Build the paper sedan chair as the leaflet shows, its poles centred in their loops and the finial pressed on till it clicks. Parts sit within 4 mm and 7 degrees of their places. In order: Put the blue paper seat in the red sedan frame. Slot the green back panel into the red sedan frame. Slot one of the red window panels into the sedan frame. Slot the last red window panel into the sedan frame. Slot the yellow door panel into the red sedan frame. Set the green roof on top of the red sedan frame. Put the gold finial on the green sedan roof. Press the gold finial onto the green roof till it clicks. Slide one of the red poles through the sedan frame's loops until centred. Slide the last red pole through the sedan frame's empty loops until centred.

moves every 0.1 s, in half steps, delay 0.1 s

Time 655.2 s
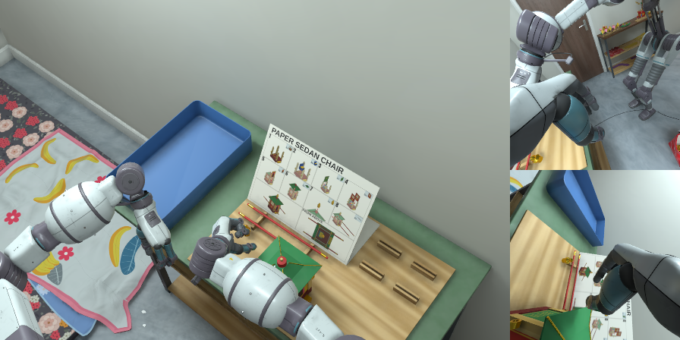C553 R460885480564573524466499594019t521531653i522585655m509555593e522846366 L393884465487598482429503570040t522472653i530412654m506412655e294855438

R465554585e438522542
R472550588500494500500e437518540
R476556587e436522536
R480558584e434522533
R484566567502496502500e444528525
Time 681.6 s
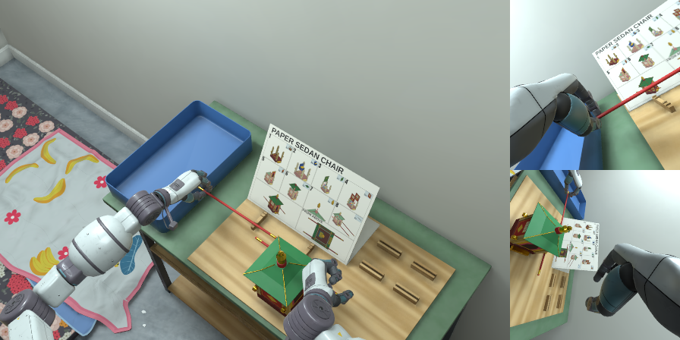C553 R522838416564572527468493594023t521527653i523588654m508555593e563824287 L420905535534587537443550434003t521453653i530430655m505430655e301888424

L436478412e409468442
L446486405e427492430
L446504405498500498500e444522414
L453524418
L470558445
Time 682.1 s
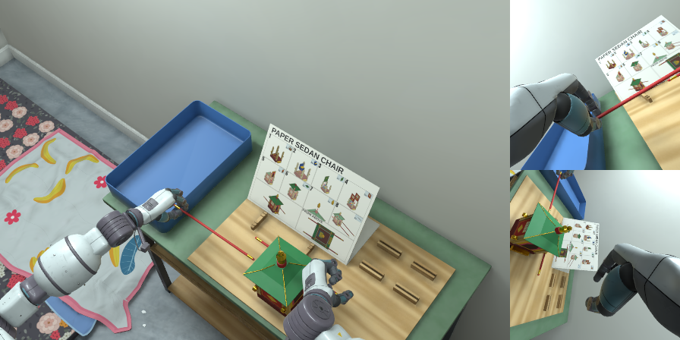C553 R523837416564572527468493594023t521527653i523588654m508555593e563824287 L404900513535586536444550434003t521453653i530430655m505430655e280884408

L492572471
L511566483
L517540486
L512518489
hold
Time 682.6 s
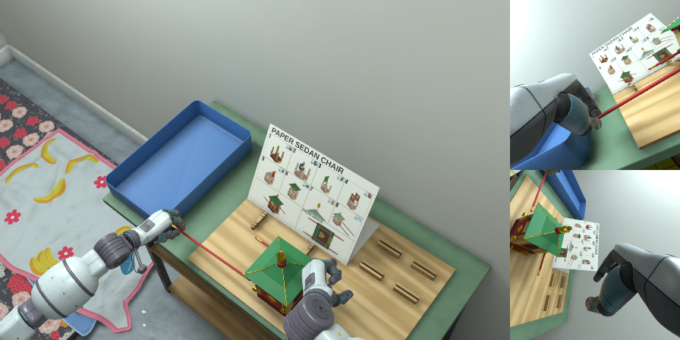C553 R523838416564572527468493594023t521527653i523588654m508555593e563824287 L402914504535587536444550434003t521453653i530430655m505430655e279893397

hold
hold
L502500500500500502500
L503500497501502504500
L505500495503502503500
